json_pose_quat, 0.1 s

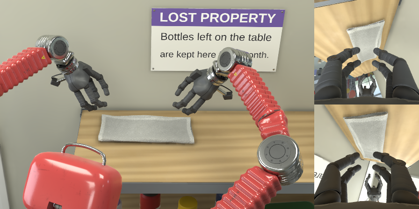R 566 -284 143, 36 56 -75, -93 20 -30, 31, tips 18 -23 146, 18 23 147, -18 22 147, -18 -22 147. L 581 -31 139, 21 -52 -83, 95 -10 30, 31, tips 18 23 146, 18 -23 146, -18 -22 147, -18 22 147. Camera -812 -161 956, 86 -3 -51, -2 -100 2
{"right": {"position": [0.566, -0.284, 0.143], "rotation": [0.342, -0.627, 0.694, 0.092], "gripper": 0.031, "thumb": [0.018, -0.023, 0.146], "index": [0.018, 0.023, 0.147], "middle": [-0.018, 0.022, 0.147], "ring": [-0.018, -0.022, 0.147]}, "left": {"position": [0.581, -0.031, 0.139], "rotation": [0.278, 0.736, 0.611, -0.087], "gripper": 0.031, "thumb": [0.018, 0.023, 0.146], "index": [0.018, -0.023, 0.146], "middle": [-0.018, -0.022, 0.147], "ring": [-0.018, 0.022, 0.147]}}

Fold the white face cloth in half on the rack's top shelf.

{"done": true}
